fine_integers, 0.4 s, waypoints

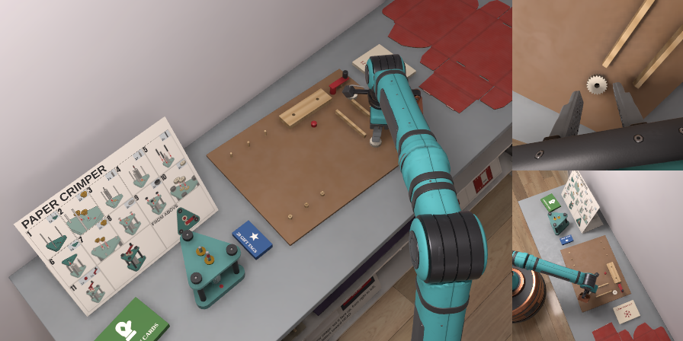R 751 -204 63, 0 1 -100, 90 -44 -1, 42. Camera -152 376 1403, 55 -14 -82, -34 -94 -7
75124,-20392,6268,-26572,-16590,-73,4168

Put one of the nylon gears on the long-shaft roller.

74788,-20521,2206,-26622,-16641,-31,4168
